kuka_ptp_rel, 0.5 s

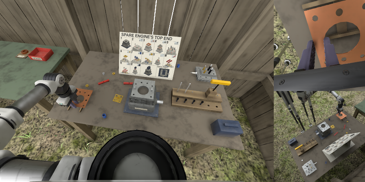R joints -93 93 108 98 89 72 95, 599 371 65, 0 0 -100, 99 -17 0, 18. Torso joints 663. Base. Head 0 54. Camera 243 0 694, 59 0 -81, 0 -100 0

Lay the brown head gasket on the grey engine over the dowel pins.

PTP_REL {A1 1.51, A2 7.40, A3 -8.95, A4 16.34, A5 -5.59, A6 5.34, A7 -17.07}
GRIP(13.7)
SET_torso({t1 -0.9})
